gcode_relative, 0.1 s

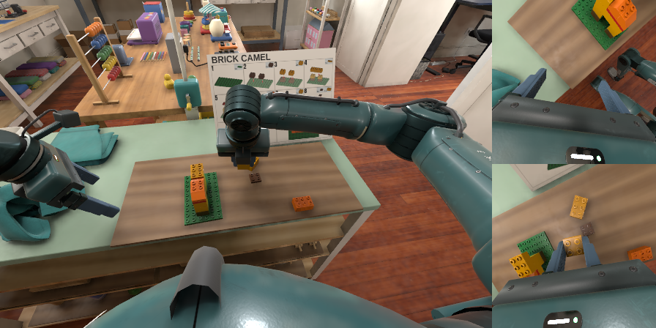R 481 -71 823, 32 -5 -94, -17 -99 0, 31. L 395 232 870, 20 -28 -94, -82 -57 0, 100. Base. Camera 109 -14 1206, 68 -12 -72, -17 -99 0

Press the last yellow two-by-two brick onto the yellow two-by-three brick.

T1 G91 G1 X0.7 Y22.8 Z5.8 A0.1 B-0.1 C2.1 S1.0
